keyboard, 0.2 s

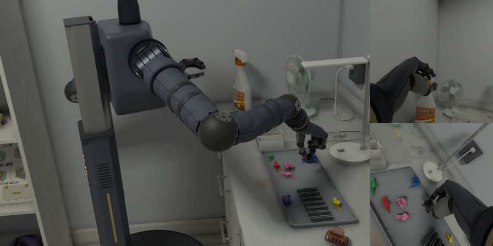R 337 672 1246, 0 100 0, 86 0 50, 4, tips 15 32 124, 16 58 126, 7 44 71, -10 40 63, -21 39 57. L 28 521 1758, 98 13 -16, -20 86 -48, 15, tips 15 -32 124, 21 -62 125, 4 -62 125, -13 -62 121, -28 -64 109. Base. Camera 753, -3 39 92, 100 8 0

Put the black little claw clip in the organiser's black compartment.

R> a20 r4 w40 e6 x4
